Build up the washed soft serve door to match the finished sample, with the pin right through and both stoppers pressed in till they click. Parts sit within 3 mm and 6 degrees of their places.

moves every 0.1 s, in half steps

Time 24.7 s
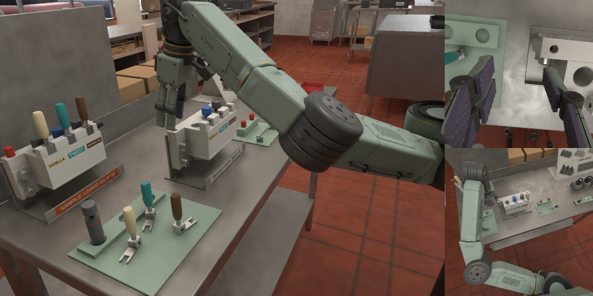C528 R470569419481598509538499593050e536550357

R434528407498480501500
R436526411498480501500
R436526411498478501500
R434524412498478501500
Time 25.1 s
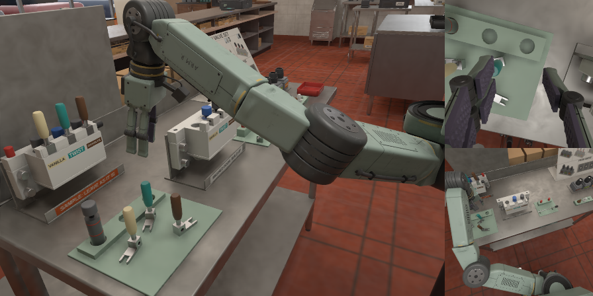C528 R456574400481598505523500597050e536553353

R433524410499476503500
R434522412499476503500
R438520414499476503500
R442518423498478501500
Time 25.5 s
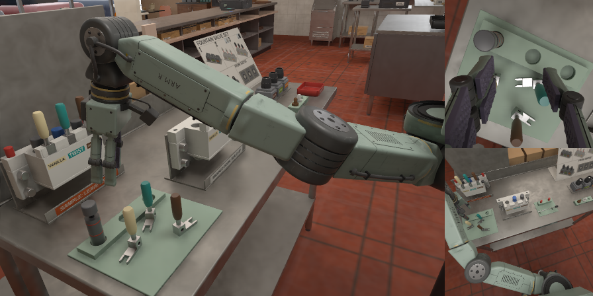C528 R443579382480598502506500600050e534555355

R453516438498482501500
R467510458499488503500
R481504478499494503500
R492500493
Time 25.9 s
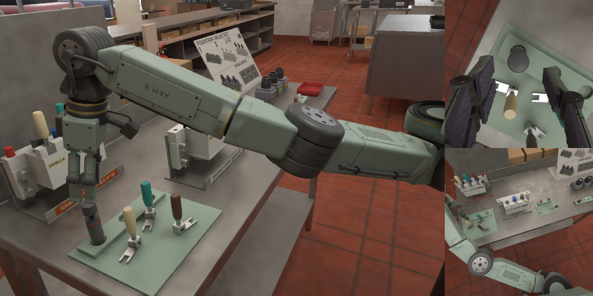C528 R437581374480598500499500600050e532556361

hold
hold
R498506501
R496518500
